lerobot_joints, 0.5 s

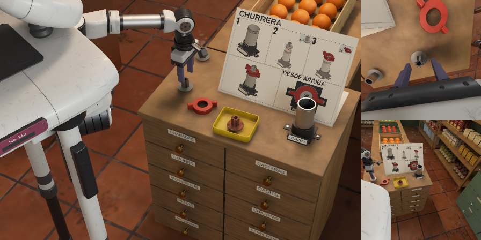R joints -71 95 96 102 86 83 40, 715 176 828, -1 0 -100, -94 -34 1, 52. Torso joints 587. Camera -232 -1019 2099, 43 57 -70, 77 -64 -4
{"j1.pos": -70.9, "j2.pos": 94.8, "j3.pos": 96.3, "j4.pos": 101.8, "j5.pos": 86.3, "j6.pos": 83.1, "j7.pos": 39.7, "grip.pos": 47, "t1.pos": 587.2}

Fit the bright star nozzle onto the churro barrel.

{"j1.pos": -71.3, "j2.pos": 93.9, "j3.pos": 97.6, "j4.pos": 101.0, "j5.pos": 87.5, "j6.pos": 82.1, "j7.pos": 40.8, "grip.pos": 47, "t1.pos": 587.2}
